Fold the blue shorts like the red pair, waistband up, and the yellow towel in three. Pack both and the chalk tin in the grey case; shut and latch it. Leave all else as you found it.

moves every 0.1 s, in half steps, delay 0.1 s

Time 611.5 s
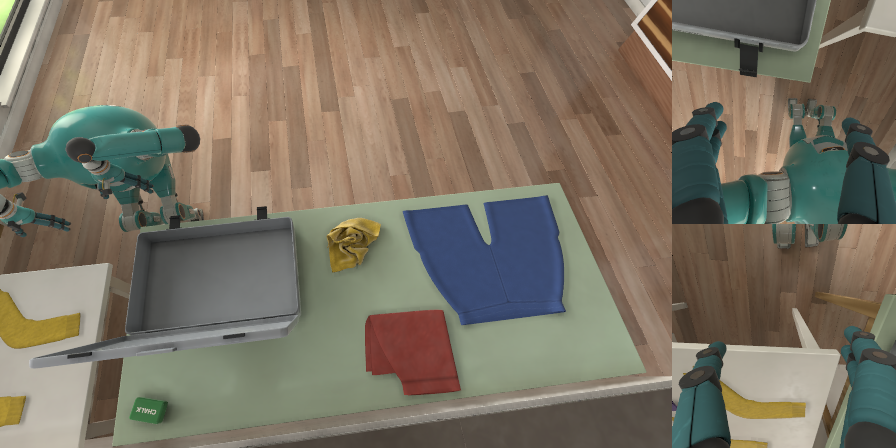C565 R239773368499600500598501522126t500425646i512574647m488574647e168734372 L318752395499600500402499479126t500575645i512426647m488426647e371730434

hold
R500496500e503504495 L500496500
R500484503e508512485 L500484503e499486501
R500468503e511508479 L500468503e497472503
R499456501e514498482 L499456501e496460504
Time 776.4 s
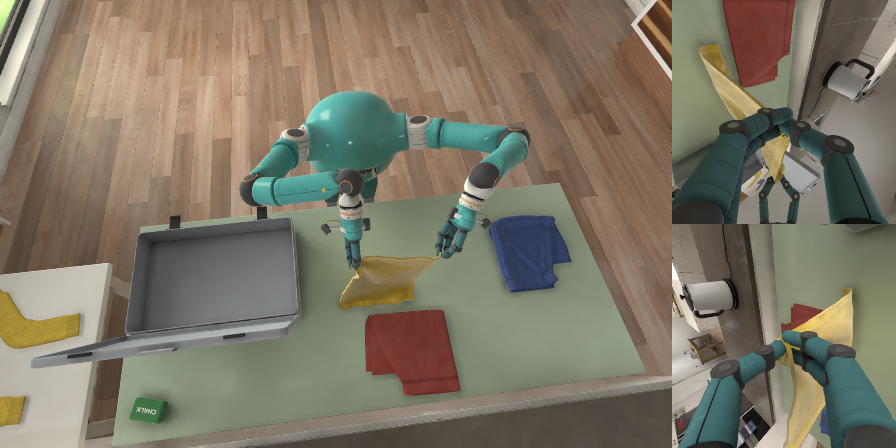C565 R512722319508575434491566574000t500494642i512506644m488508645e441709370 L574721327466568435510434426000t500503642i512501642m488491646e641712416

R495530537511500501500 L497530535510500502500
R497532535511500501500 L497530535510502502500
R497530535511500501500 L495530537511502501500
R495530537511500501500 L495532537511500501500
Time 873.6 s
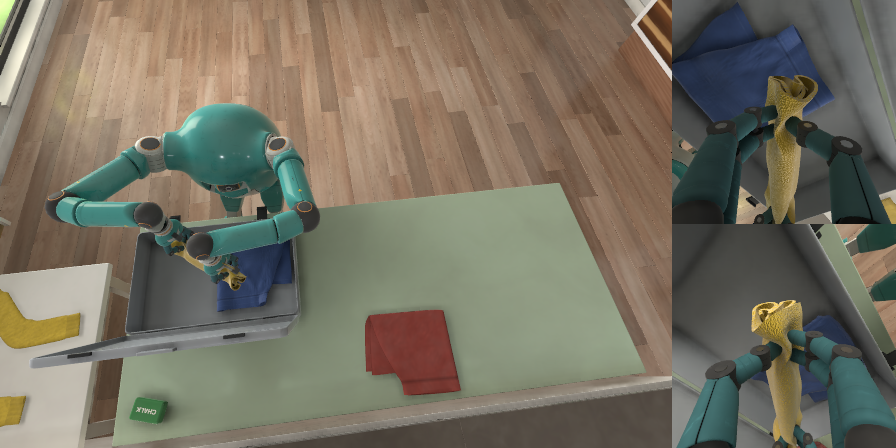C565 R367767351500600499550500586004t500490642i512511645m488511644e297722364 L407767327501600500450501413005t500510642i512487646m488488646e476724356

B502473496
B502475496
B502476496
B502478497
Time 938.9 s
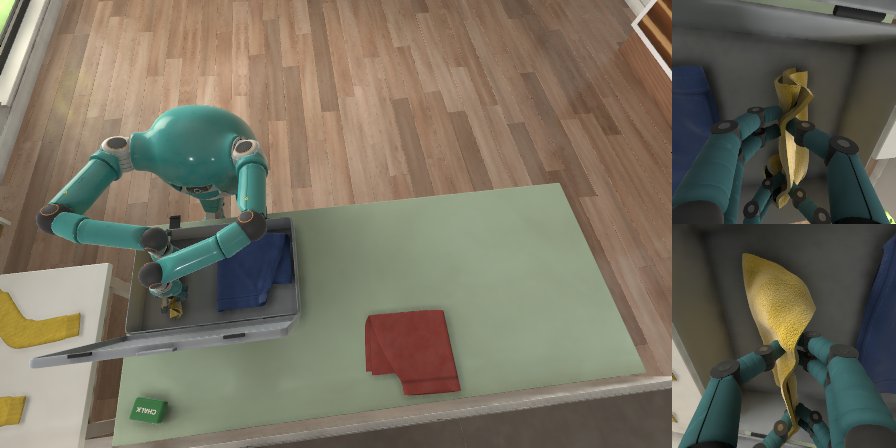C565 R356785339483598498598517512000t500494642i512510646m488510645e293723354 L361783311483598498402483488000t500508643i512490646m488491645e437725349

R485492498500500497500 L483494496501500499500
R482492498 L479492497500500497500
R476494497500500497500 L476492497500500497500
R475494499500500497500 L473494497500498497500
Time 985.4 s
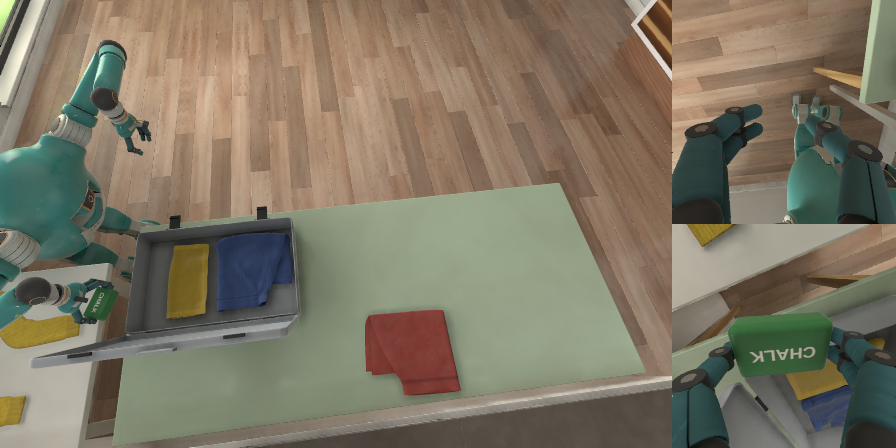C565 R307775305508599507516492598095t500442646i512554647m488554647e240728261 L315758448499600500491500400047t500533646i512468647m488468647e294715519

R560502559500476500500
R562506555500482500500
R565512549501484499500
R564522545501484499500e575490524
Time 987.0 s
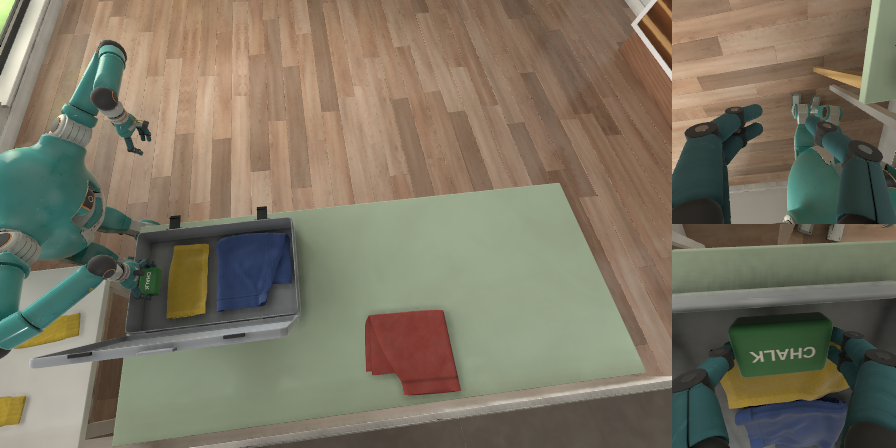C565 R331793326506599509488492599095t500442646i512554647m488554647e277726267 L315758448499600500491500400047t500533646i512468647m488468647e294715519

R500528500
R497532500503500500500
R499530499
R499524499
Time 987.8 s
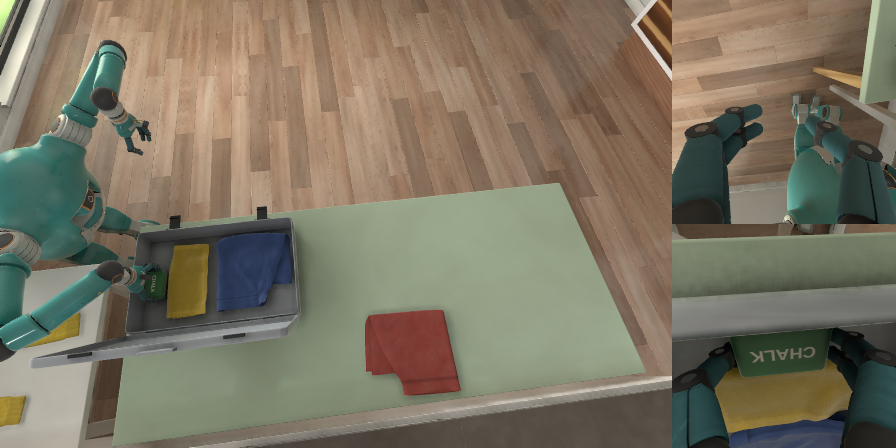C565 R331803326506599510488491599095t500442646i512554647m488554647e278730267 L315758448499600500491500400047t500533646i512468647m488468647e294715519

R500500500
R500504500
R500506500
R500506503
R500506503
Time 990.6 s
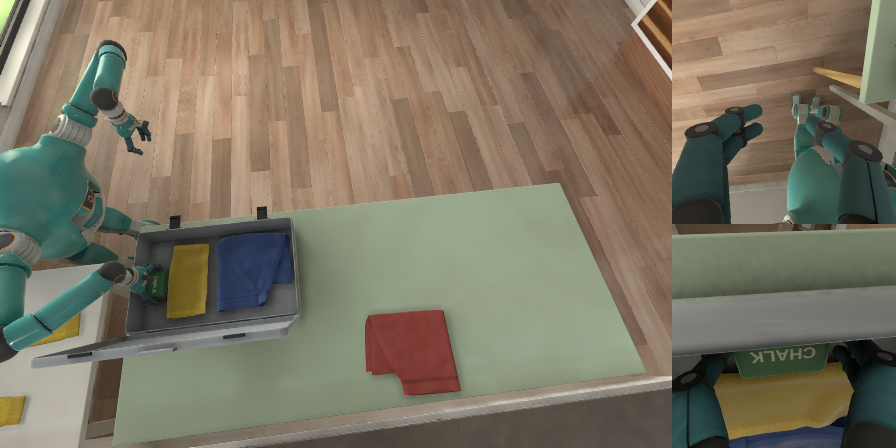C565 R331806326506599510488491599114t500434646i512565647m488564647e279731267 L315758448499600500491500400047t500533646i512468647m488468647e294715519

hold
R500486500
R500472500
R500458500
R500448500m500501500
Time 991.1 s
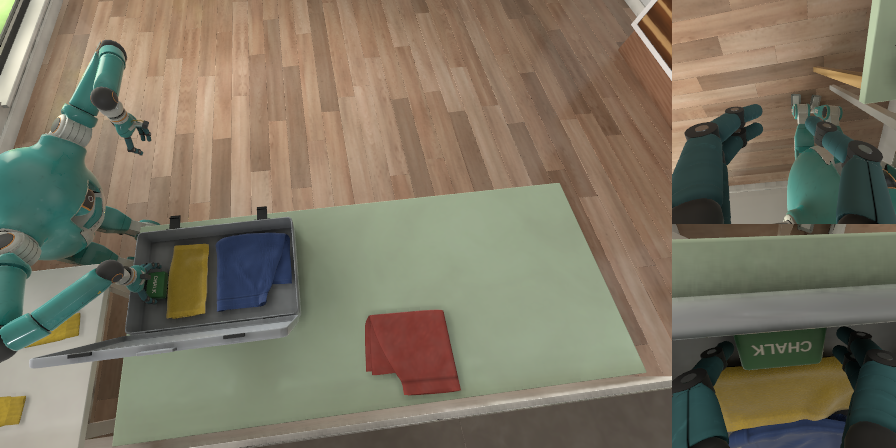C565 R331802326506599510488491599114t500434646i512565647m488564647e278730267 L315758448499600500491500400047t500533646i512468647m488468647e294715519

R500438500499500499500t500504501i500497501m500498500
R497434500497500497500t500504500i500497500
R496432501497500497500i500498500m500499500
R496432501496500496500t500507501i500495501m500496501
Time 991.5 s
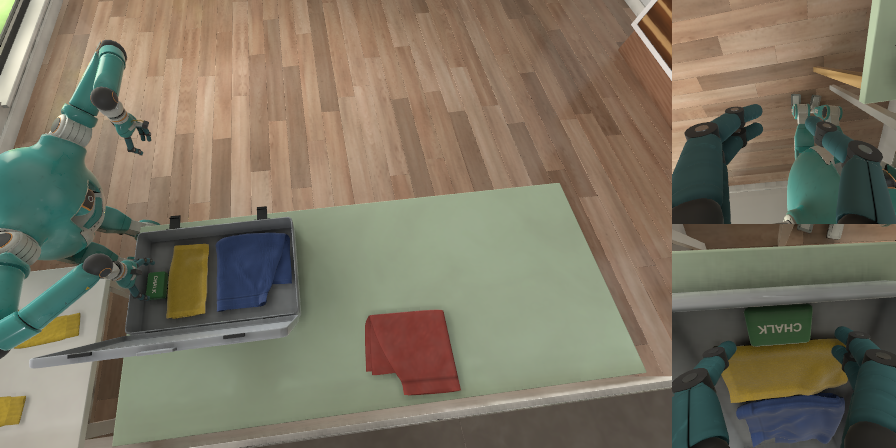C565 R331788326508599508488493599108t500437646i512563647m488562647e276727267 L315758448499600500491500400047t500533646i512468647m488468647e294715519

R496438501496500493500t500501500i500500499m500500499
R494446500498500494500t500502500i500497500m500497500
R494454500497500497500t500499499i500500499m500500499
R497466500497500497500t500501500i500498500m500499500e496484504
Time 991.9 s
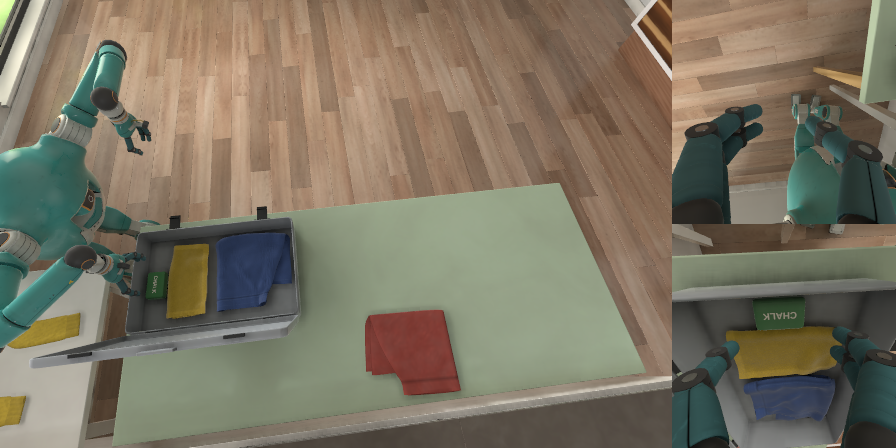C565 R330775326512599506487496599103t500440646i512560647m488561647e274723267 L315758448499600500491500400047t500533646i512468647m488468647e294715519

R499482501t500508501i500493501m500493501
Rt500501500i500499500m500499500
Rt500507501i500494501m500494501
Rt500498500i500500499m500500499
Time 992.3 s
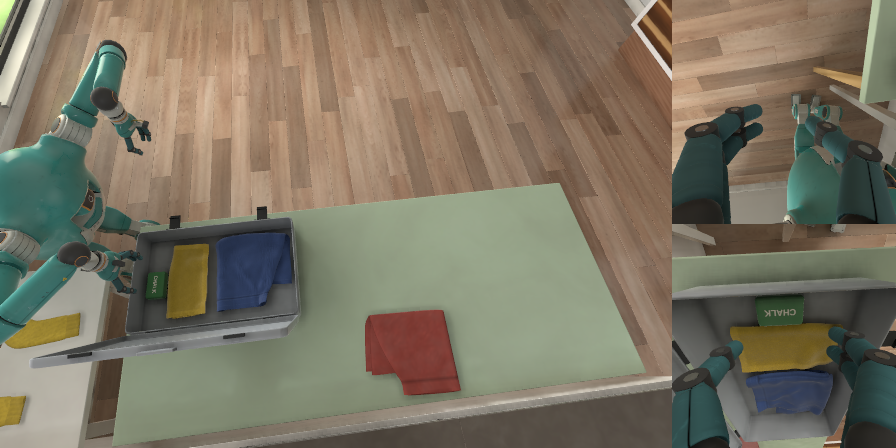C565 R329772326513599505487497599096t500444646i512557647m488557647e273721268 L315758448499600500491500400047t500533646i512468647m488468647e294715519

Rt500496499i500502499m500502499
R500492500t500495499i500503499m500502499e503502497 L500492500e506500500
R500478500e506498498 L500478500e510496499
R500466500e504486499 L500466500e510486499
R500454500e503478500 L497454500500500497500e510480496
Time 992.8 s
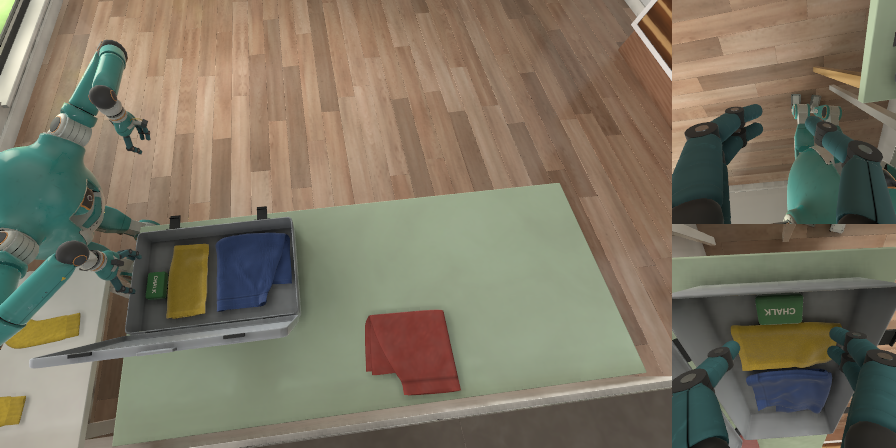C565 R329769326513599505487497599100t500441646i512558647m488558647e274721267 L315756449500600500491500400047t500533646i512468647m488468647e295714519

R500448500500500497500e503476500 L497448500e510476496
R499452501e500472500 L499452501e507470496
R499452499e499464501 L500454500e502464496
R500454500e498462504 L500454500e497462497
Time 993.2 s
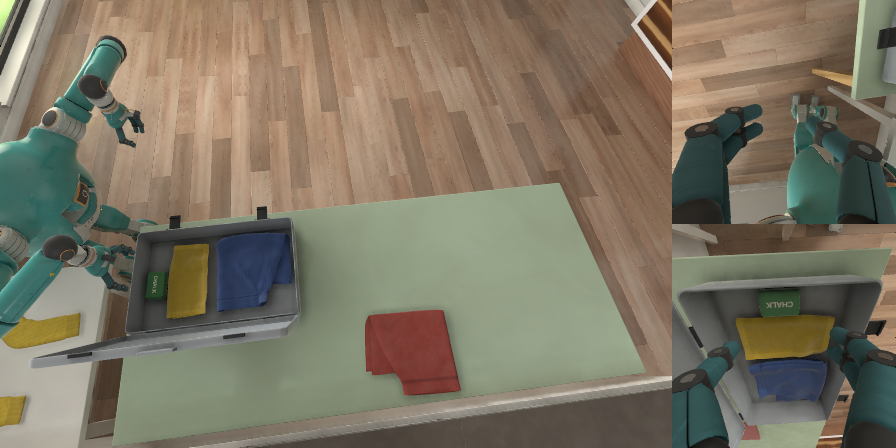C565 R329758326515599505487497599100t500441646i512558647m488558647e274716267 L315745449501600500491500400047t500533646i512468647m488468647e297709518

R500464500e498468504 L499464499500500500500e497468497
R499466499e497474503 L497468500e499474499
R500466500499500499500e497472503 L499466501e497472500
R499460501e496466504 L500460500500500497500e493464498
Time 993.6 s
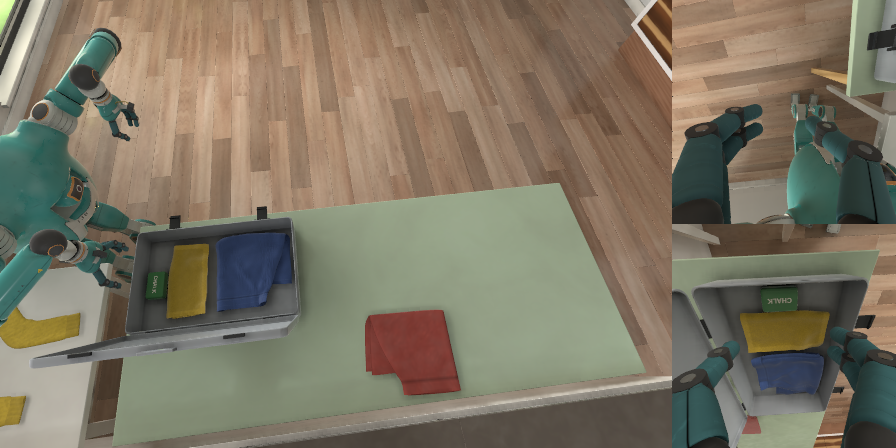C565 R329749326515599505487497599100t500441646i512558647m488558647e274708268 L314736449501600500491500400047t500533646i512468647m488468647e296702517

R499462501e493464504 L500464500e490464498
R500470500e494472505 L500470500e493472498
R500468500e494474505 L500466500e490474495
R500466500e492474509 L500466500e490472495
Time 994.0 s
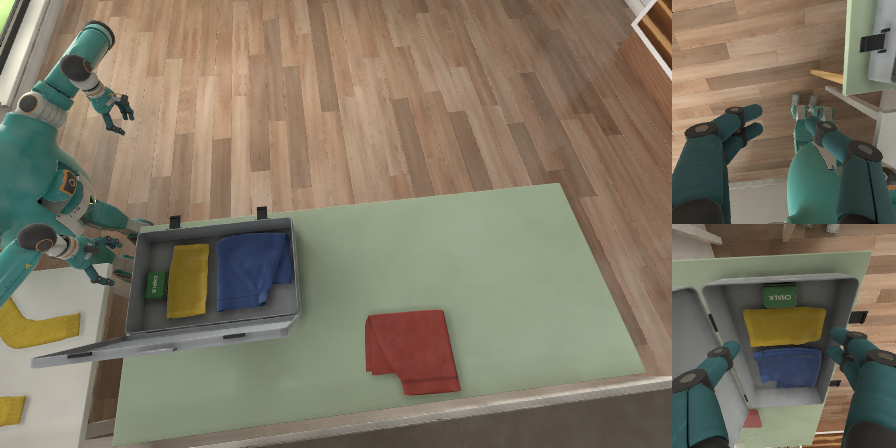C565 R329741326515599504487497599100t500441646i512558647m488558647e273702269 L314728449502600500491500400047t500533646i512468647m488468647e295695517

R501478499500500503500e494482511 L503476500500500503500e491478492
R503492500e495492512 L504488499501500504500e492488491
R503508500501500504500e502510509 L506504500501500504500e502506493
R503512500 Le507512496
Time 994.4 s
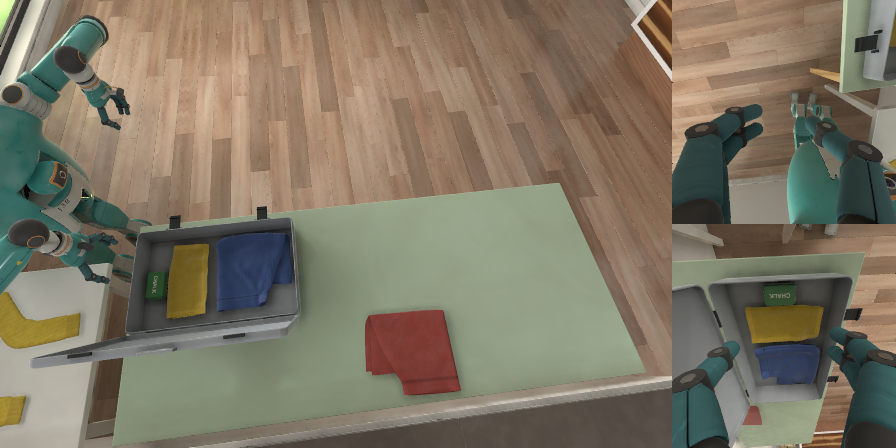C565 R329735326515599505487497599100t500441646i512558647m488558647e271697272 L315722448501600500491500400047t500533646i512468647m488468647e293690515

hold
hold
L497494500
L497498500500500500500
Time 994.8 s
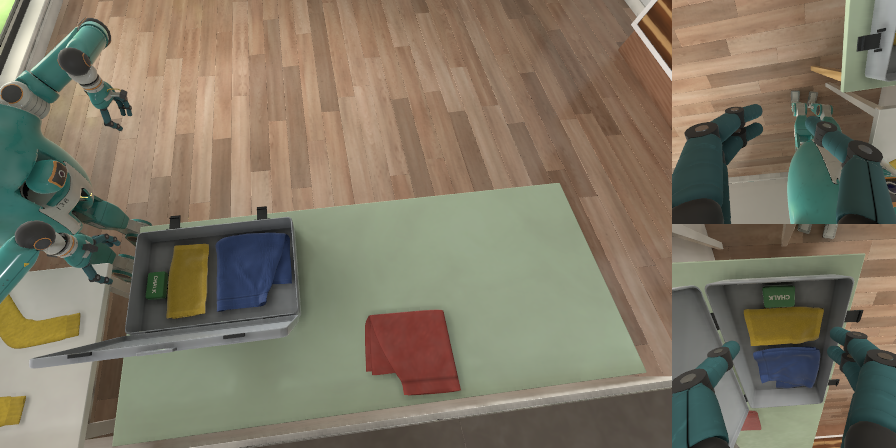C565 R330737326513599505487496599100t500441646i512558647m488558647e272699272 L315723448499600500491500400047t500533646i512468647m488468647e294692515

Rt500498500i500503500m500503500 L500500500
Rt500492501i500508501m500508501
Rt500488501i500512501m500512501
Rt500488500i500512500m500512500
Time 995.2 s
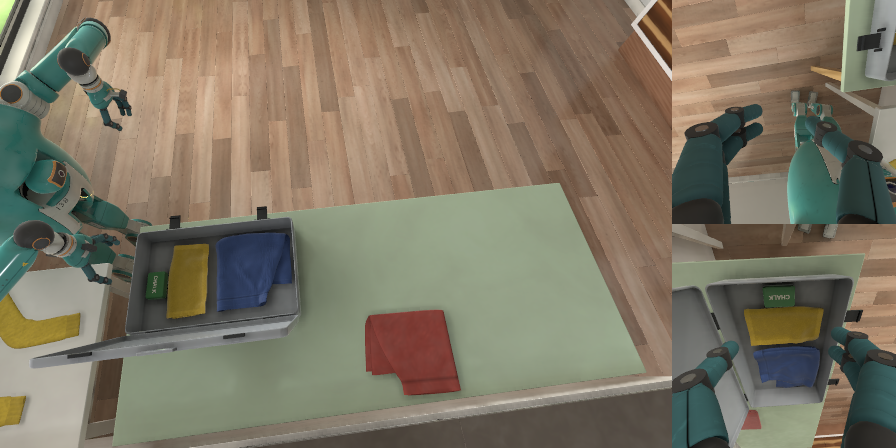C565 R330737326513599505487496599106t500438646i512561647m488561647e272699272 L315723448499600500491500400047t500533646i512468647m488468647e294692515

Rm500508499
Rt500496499i500504499m500505499
Rt500498499 L500498500
Ri500501500
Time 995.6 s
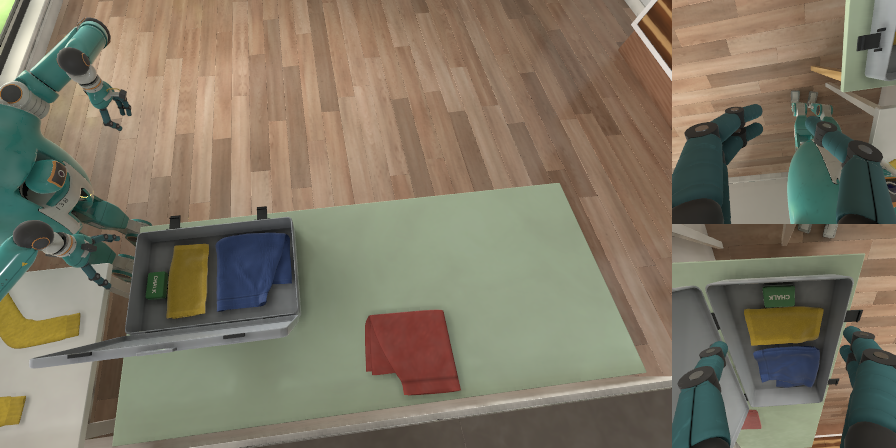C565 R330737326513599505487497599126t500426646i512573647m488573647e272699272 L315723448499600500491500400047t500533646i512468647m488468647e294692515

R500496500500502500500m500499500
R501492499501508499500
R504484499503514497500t500501500i500499500
R507476496504520496500t500505501i500496501m500497501
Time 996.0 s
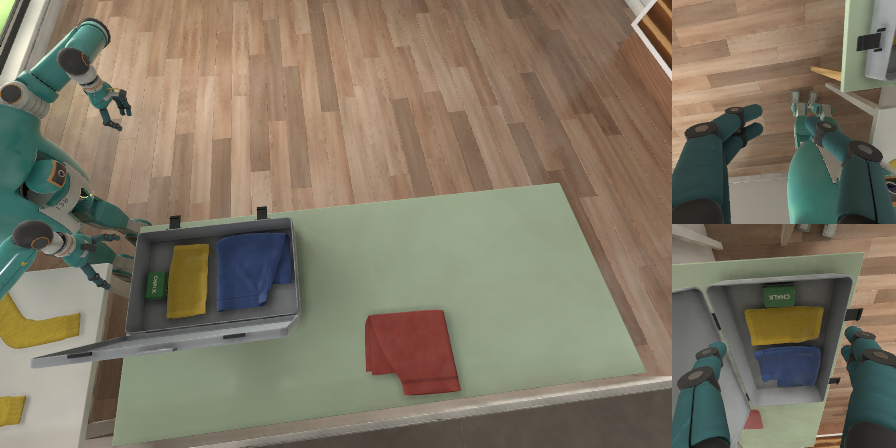C565 R330736326513599505490496599126t500425645i512574647m488573646e272699272 L315723449499600500491500400047t500533646i512468647m488468647e294692515

R510472494506526495500t500504500i500497500m500497500
R513468494506532495500t500503501i500498501m500497501
R513464494507534493500t500507502i500494502m500493502
R515464492507536493500t500501500i500501500m500501500
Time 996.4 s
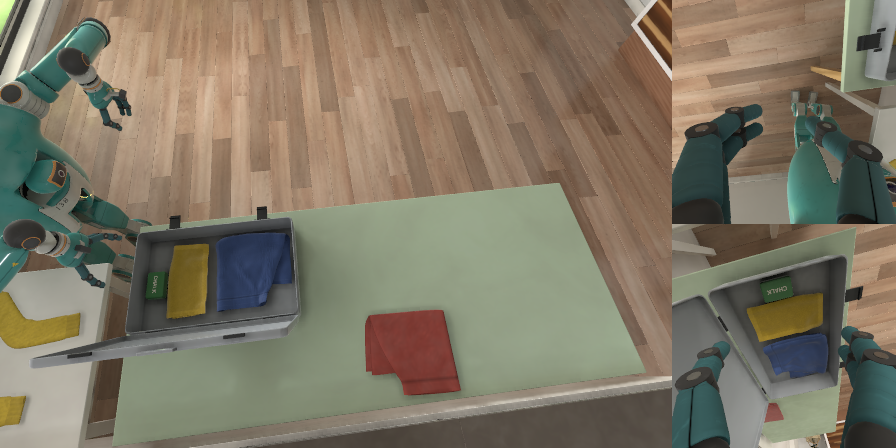C565 R332731325518598506509492599124t500430646i512571647m488570647e271697272 L315723448499600500491500400047t500533646i512468647m488468647e294692515

R515466492507536493500t500504501i500497501m500497501
R515466492507536493500t500499498i500501498m500500498
R515466490507536493500t500502499i500498499m500498499
R516466488507536493500m500498499
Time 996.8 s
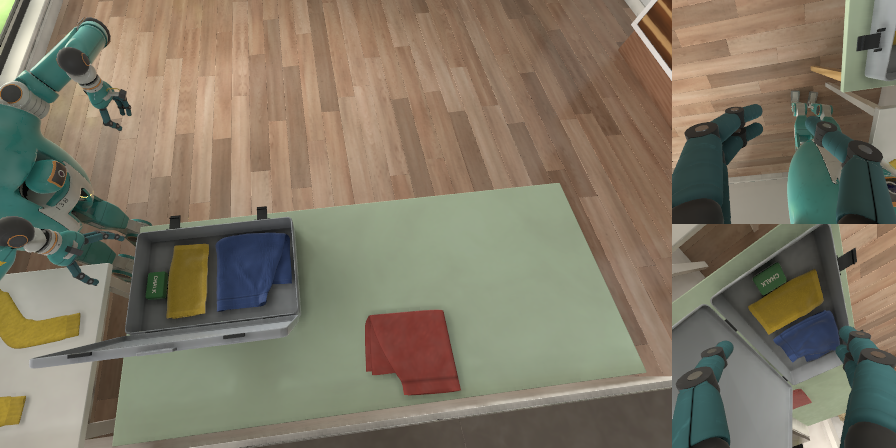C565 R335723323524597506535485593117t500433647i512568648m488567648e271694272 L315723448499600500491500400047t500533646i512468647m488468647e294692515

R516466488507536493500t500503499i500497499m500496499
R516468488509534495500t500503500i500496500m500496500
R516466488510534494500t500503500i500496500m500496500
R516468488513532494500t500502500i500496500m500497500
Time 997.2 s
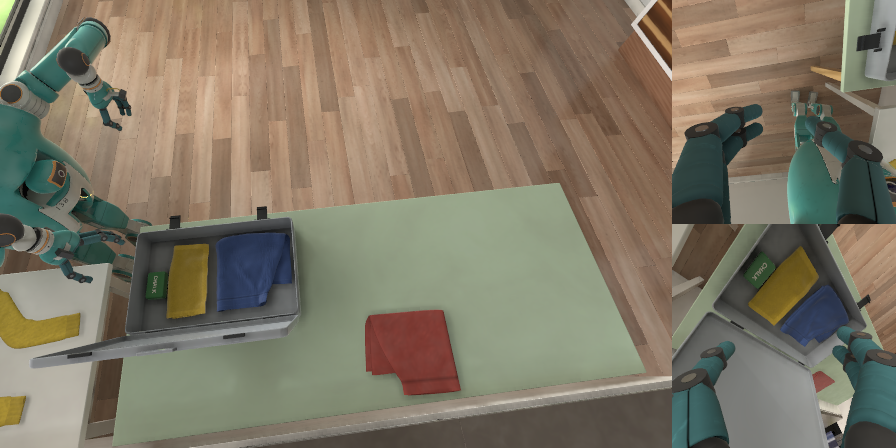C565 R339716321530595505557478579111t500436646i512565647m488563647e271692273 L315723449499600500491500400047t500533646i512468647m488468647e294692515

R516468485515532492500t500502500i500496500m500495500e492486500
R518468484515532492500t500502500i500496500
R519468483515534492500t500503500i500496500m500495500
R519472483516534491500i500496500
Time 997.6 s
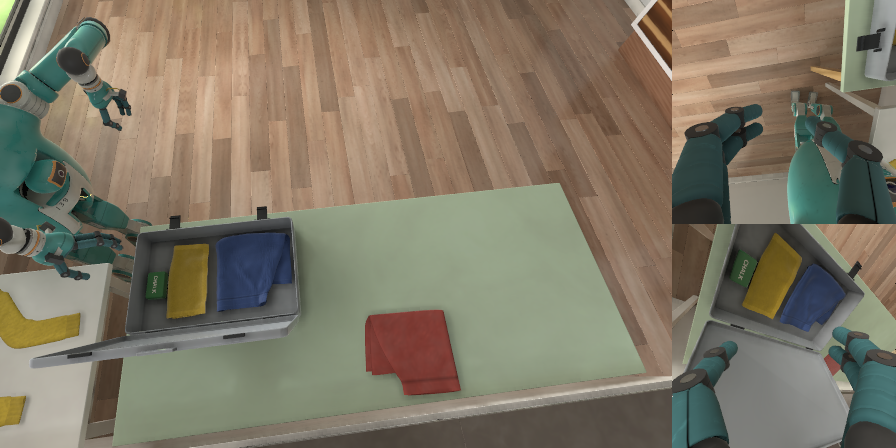C565 R343708318537593506573467560104t500439646i512560647m488559647e270689273 L315723448499600500491500400047t500533646i512468647m488468647e293691515

R519470483516532491500t500503500i500496500m500495500
R520470480515532492500t500503500i500496500
R520472480515532492500t500503500i500496500m500495500
R520474480515532492500t500503500i500496500
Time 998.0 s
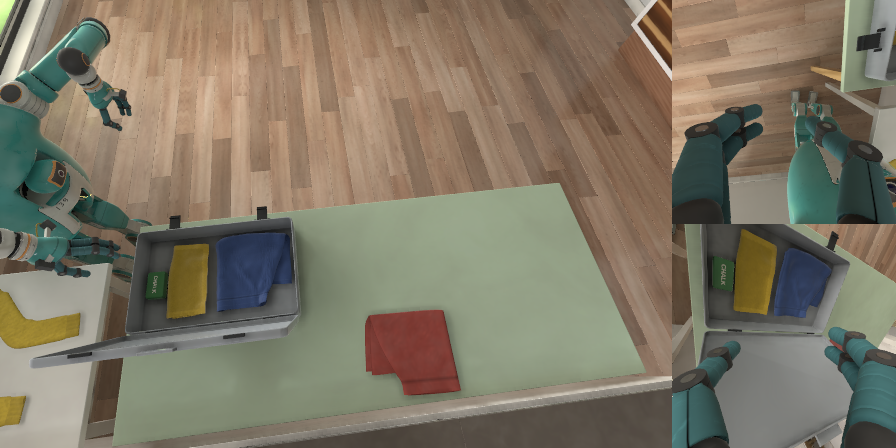C565 R348702314544590507583457535096t500442646i512556647m488554647e270688273 L315723448499600500491500400047t500533646i512468647m488468647e294691515

R520474477516532494500t500503500i500495500m500495500
R520474477517532493500t500503500i500495500
R521472476520530493500t500504500i500495500m500495500
R520472471520530493500t500504500i500495500m500497500
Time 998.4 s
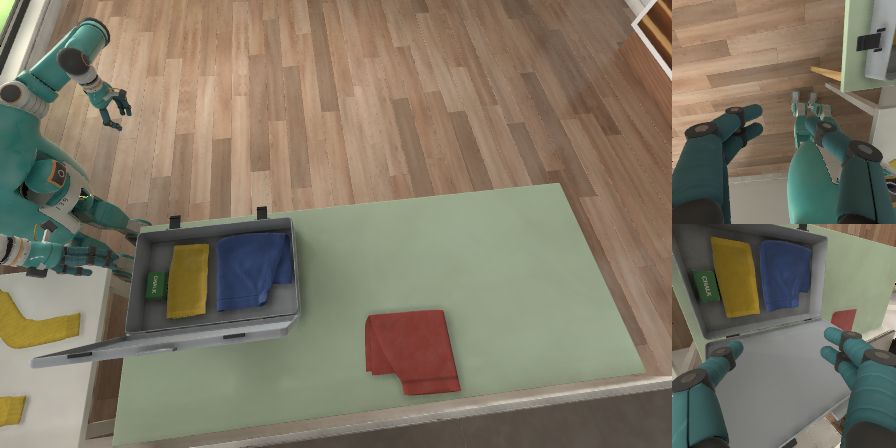C565 R352696309550586507586450508088t500445646i512551647m488549647e270687274 L315723448499600500491500400047t500533646i512468647m488468647e294691515

R519476473520528493500t500504500
R512486484513516497500t500504500
Rt500504500
R500500500t500501500i500498500m500498500
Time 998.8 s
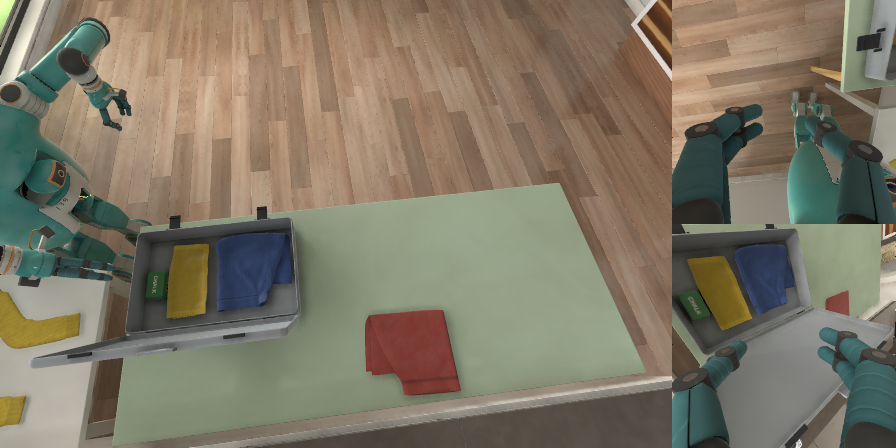C565 R356691304555583509583447485080t500450646i512546647m488546647e270687274 L315723448499600500491500400047t500533646i512468647m488468647e294691515

R500500500499500499500t500506500i500494500m500494500
Rt500501500i500499500m500498500
R500498497501502499500t500502500i500499500m500499500
R508490485509512498500t500501500i500498500m500498500
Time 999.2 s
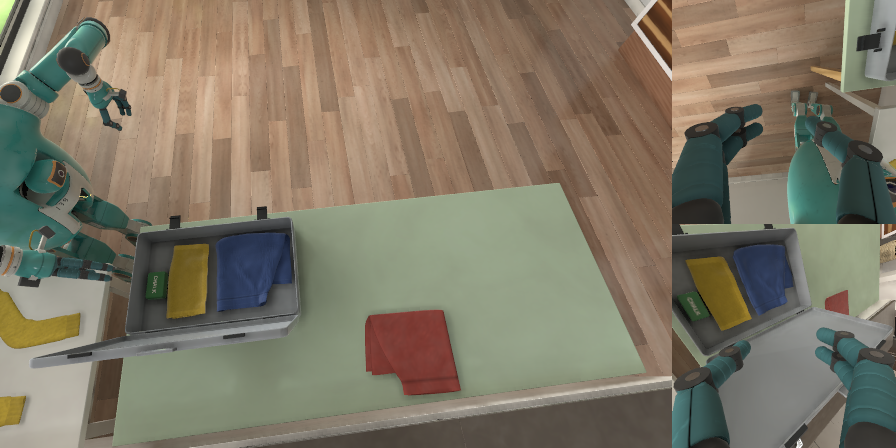C565 R356691304555583509583446485072t500454646i512543647m488543647e270687274 L315723449499600500491500400047t500533646i512468647m488468647e294691515

R517480474517524495500t500505500i500494500m500495500
R522476467522528494500t500499500i500499500m500499500
R523478466520528493500t500505500i500496500m500495500
R520480466522530491500t500503500i500499500m500499500e493492498
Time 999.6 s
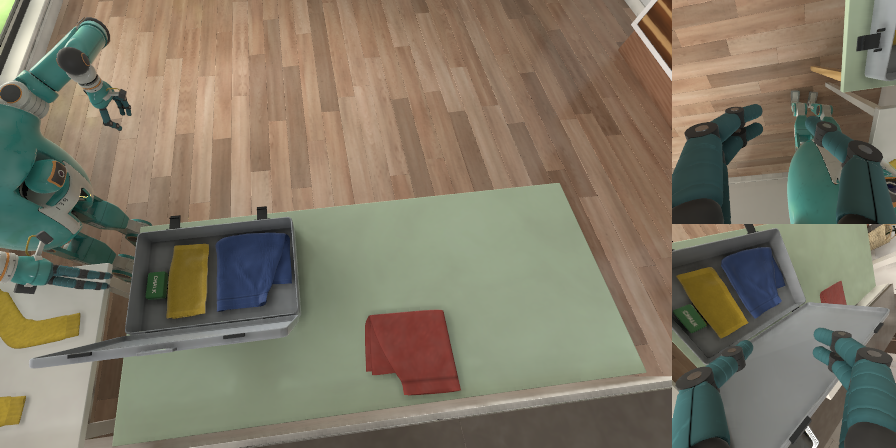C565 R360687299559580509578447467067t500456646i512540647m488540647e270686274 L315723449499600500491500400047t500533646i512468647m488468647e294691515

R519482467523530493500i500497500m500497500
R519486467523530493500t500509499i500492499m500493499
R522494470522528494500t500501500i500499500m500499500
R517496471523526496500t500505500i500496500m500496500
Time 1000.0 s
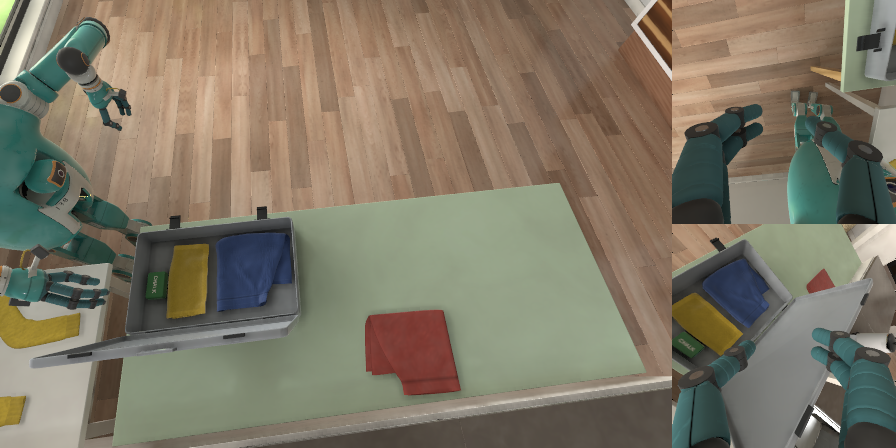C565 R364683292565576509565451442060t500460646i512537647m488537646e269685274 L315723449499600500491500400047t500533646i512468647m488468647e293691515

R516496473524526494500
R514498474526528496500t500505499i500496500m500496500
R514500477526526496500t500503500
R514500480526526496500t500505499i500496499m500497499
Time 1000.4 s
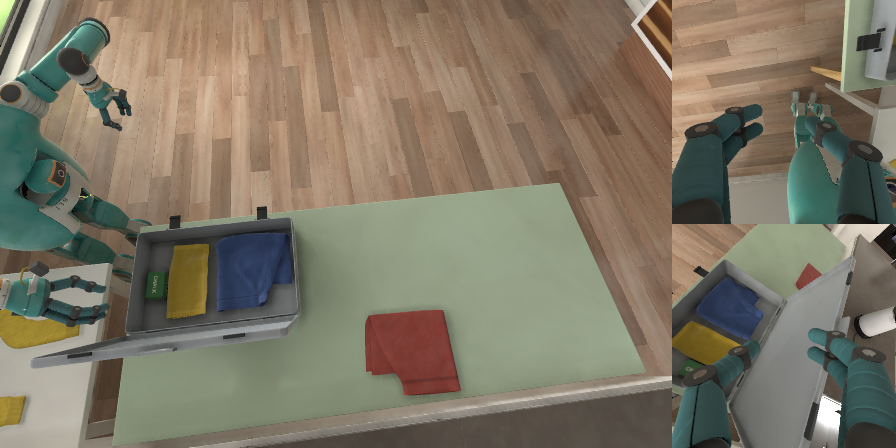C565 R368683286569572509550462422052t500465646i512534647m488534646e270687274 L315723448499600500491500400047t500533646i512468647m488468647e294691515

R514498480526526496500t500502500i500498500m500498500
R513498478524526497500t500504500i500497500m500497500
R513498478524526497500t500501501
R513500478526526496500t500504500i500497500m500497500
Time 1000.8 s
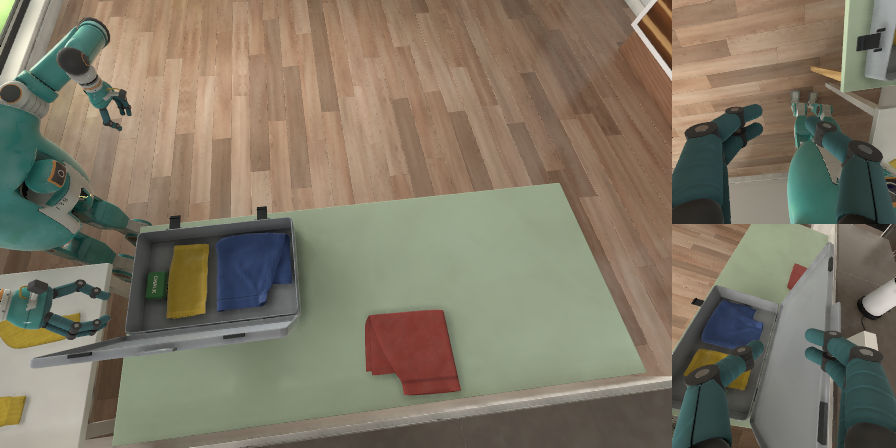C565 R371682281573568509532478408045t500469645i512531646m488531646e270688273 L315723448499600500491500400047t500533646i512468647m488468647e294691515

R514500474526526496500t500501500
R514500471526526496500t500504499i500497500m500497500
R516498470526526496500t500502500
R518500466526526496500t500503500
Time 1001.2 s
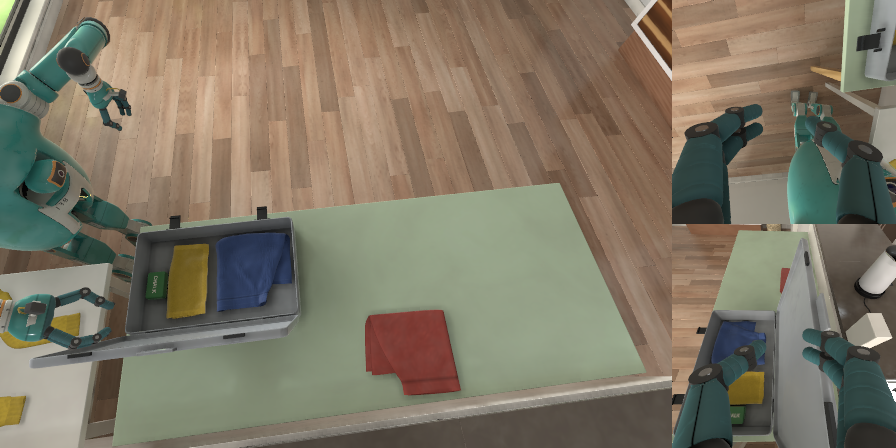C565 R374682276576565507512496401040t500472645i512528646m488528646e270689273 L315723448499600500491500400047t500533646i512468647m488468647e293691515

R519502461524526497500t500507498i500495499m500495499
R523514453514516498500t500501500i500499500m500499500
R524524446t500505499i500495499m500496499
R521526452t500499501i500500501m500501501
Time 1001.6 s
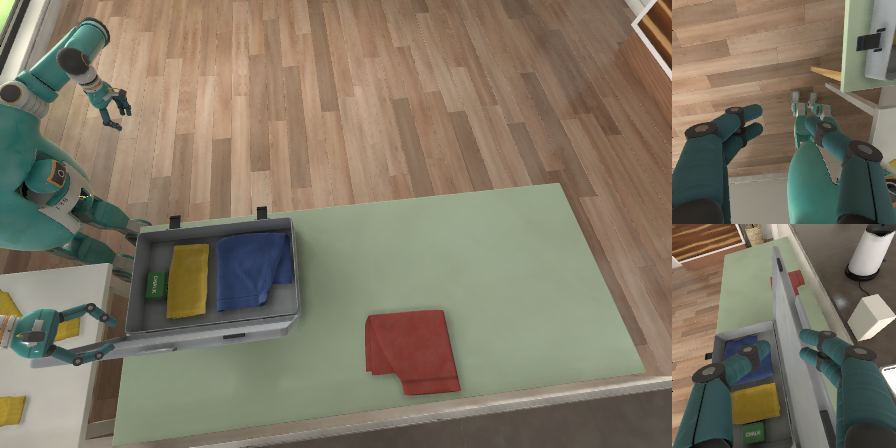C565 R379683267578562505496513401031t500477644i512524646m488525646e273689275 L315723449499600500491500400047t500533646i512468647m488468647e293691515

R515520465t500504500i500497500m500497500
R507510483t500497501i500501501m500500501
hold
hold
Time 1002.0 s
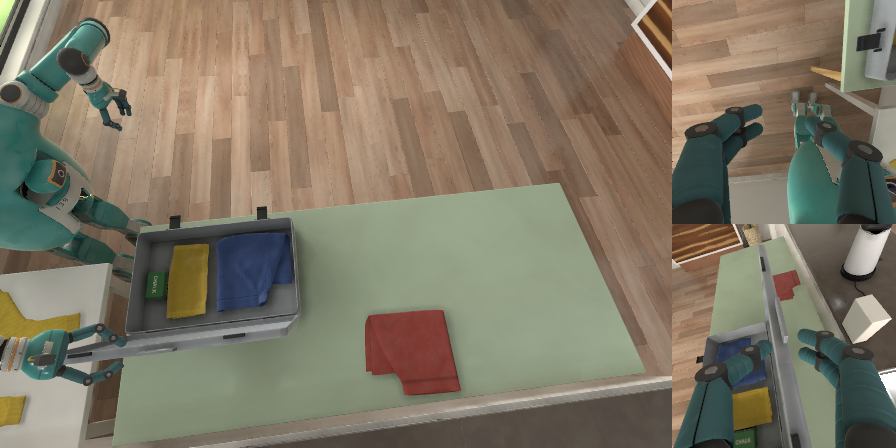C565 R382687259578562505496513401028t500478645i512523646m488523646e277690277 L315723448499600500491500400047t500533646i512468647m488468647e294691515

hold
R504504499
R510508499i500499500
R514510501t500504499i500497499m500497499
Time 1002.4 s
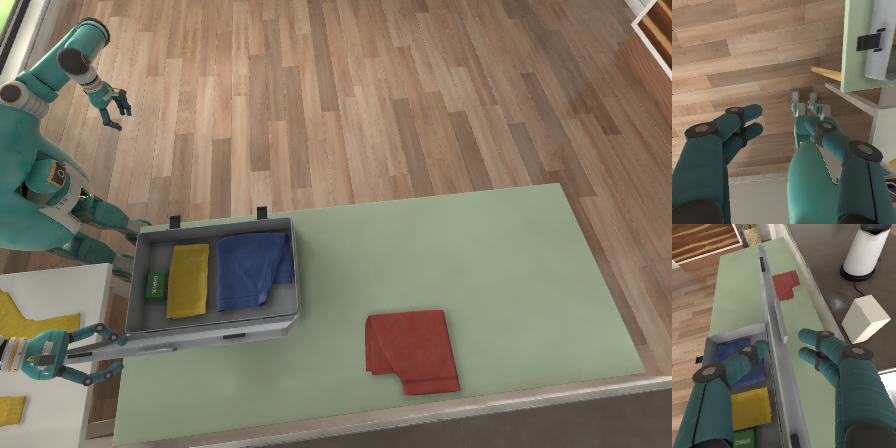C565 R383688259578562505496513401032t500475645i512524647m488524647e277690277 L315723448499600500491500400047t500533646i512468647m488468647e293691515

R515512502t500502500i500498500m500498500
R517514501t500504499i500497499m500497499
R520518501t500501500i500499500m500499500
R521518503501500501500t500503500i500497500m500498500
